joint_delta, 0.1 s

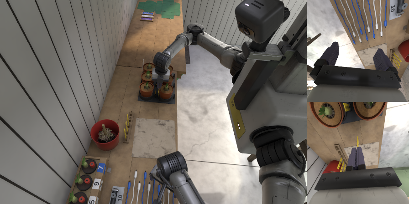R joints 82 61 -88 123 84 -88 -29, 430 -275 212, 0 0 -100, -100 0 0, 1. L joints 119 64 -125 132 93 -75 -56, 379 288 249, 0 0 -100, 87 -50 0, 94. Torso joints 510. Base. Camera 449 498 956, 1 -65 -76, -100 -8 6

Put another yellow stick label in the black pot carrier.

R498596505574508500477499 L501500500500500499500500 B500500500
